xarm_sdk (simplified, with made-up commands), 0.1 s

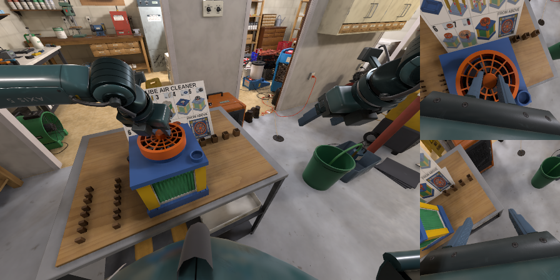R 421 -316 330, 54 0 -84, -2 -100 -1, 80. L 474 118 276, 49 -9 -87, -19 -98 0, 30. Base. Head -4 41. Camera 114 -6 550, 75 -5 -66, -7 -100 0
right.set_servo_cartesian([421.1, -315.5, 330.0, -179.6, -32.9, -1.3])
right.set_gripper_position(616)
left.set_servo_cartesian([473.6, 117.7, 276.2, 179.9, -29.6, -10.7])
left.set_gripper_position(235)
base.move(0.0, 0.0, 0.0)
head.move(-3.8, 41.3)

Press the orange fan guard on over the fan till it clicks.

right.set_servo_cartesian([420.7, -315.7, 329.6, -179.6, -32.9, -1.3])
left.set_servo_cartesian([474.2, 117.7, 274.1, 179.9, -29.5, -10.7])
left.set_gripper_position(358)
base.move(0.1, -0.1, 0.0)
